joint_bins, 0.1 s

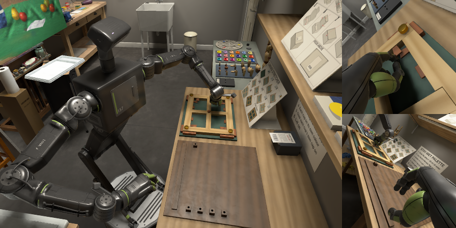R joints 41 76 -58 105 147 -52 -89, 384 -221 151, 7 50 -86, 14 85 51, 36, tips 15 22 124, 24 72 125, 6 72 125, -10 40 66, -22 39 59. L joints 81 79 -115 94 58 -83 139, 332 577 24, 0 -1 -100, 38 -93 1, 0, tips 33 -78 94, 29 -109 121, 5 -40 64, -10 -37 59, -22 -37 54. Torso joints 443. Base. Camera 767 -592 926, -45 65 -61, 83 55 -3

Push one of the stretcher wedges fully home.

128 128 128 128 128 128 128 95 128 128 128 128 128 128 128 128 128 128 128 128 128 128 128 128 128 128 127 128 128 128 0 128 128 128 128 128 128 128 128 128 128 128 128 128 128 128 128 128 128 128
